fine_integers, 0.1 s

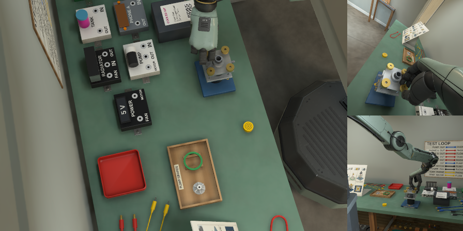R 532 -401 133, 0 0 -100, 64 77 0, 11, tips 11 42 147, 31 70 149, 9 74 150, -13 51 68. Base. Camera 1051 163 1591, -20 -29 -94, -83 56 1
53160,-40053,13330,-10703,-29504,6,1062,1079,4215,14708,3129,7011,14900,868,7364,14986,-1347,5130,6757,0,0,0

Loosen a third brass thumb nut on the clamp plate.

53118,-40042,13311,-10694,-29505,-2,0,976,4218,14707,3131,7011,14902,863,7367,14987,-1343,5048,6807,6,0,-2
